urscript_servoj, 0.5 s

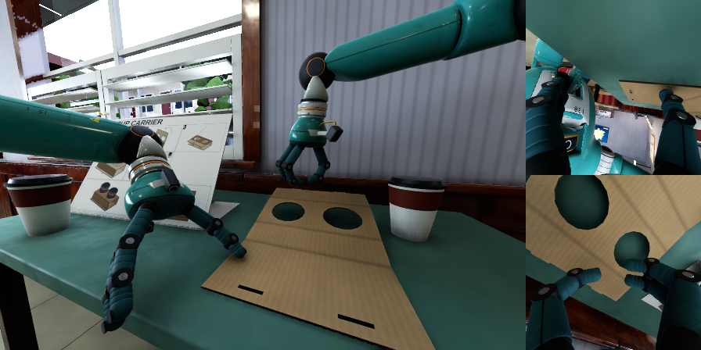R joints 125 75 -90 105 99 -76 -47, 544 -205 89, 9 5 -99, -24 97 3, 29, tips 0 -24 130, 12 22 130, -12 22 130. L joints 102 52 -78 94 -46 75 7, 385 15 25, -64 -44 -63, 64 -75 -13, 126, tips 0 76 145, 12 -74 147, -12 -74 147. Torso joints 327. Base. Camera 177 -22 168, 96 -23 -14, -23 -97 0
servoj([2.1751, 1.3033, -1.5687, 1.8271, 1.7304, -1.3205, -0.8277]) # right
rq_move(196) # right
set_thumb([0.000, -0.024, 0.130]) # right
set_index([0.012, 0.022, 0.130]) # right
set_middle([-0.012, 0.022, 0.130]) # right
servoj([1.7797, 0.9094, -1.3572, 1.6425, -0.8115, 1.3157, 0.1256]) # left
rq_move(0) # left
set_thumb([0.000, 0.076, 0.145]) # left
set_index([0.012, -0.074, 0.147]) # left
set_middle([-0.012, -0.074, 0.147]) # left
set_torso([0.327])
set_base([0.000, 0.000, 0.0000])

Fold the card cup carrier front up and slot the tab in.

servoj([2.1135, 1.1782, -1.4915, 1.4795, 1.9041, -1.4695, -1.5212]) # right
rq_move(208) # right
set_thumb([0.000, -0.021, 0.129]) # right
set_index([0.012, 0.020, 0.130]) # right
set_middle([-0.012, 0.020, 0.131]) # right
servoj([1.7835, 0.8871, -1.3781, 1.6139, -0.8108, 1.3401, 0.1511]) # left
set_thumb([0.000, 0.073, 0.146]) # left
set_base([0.000, 0.000, -0.0001])
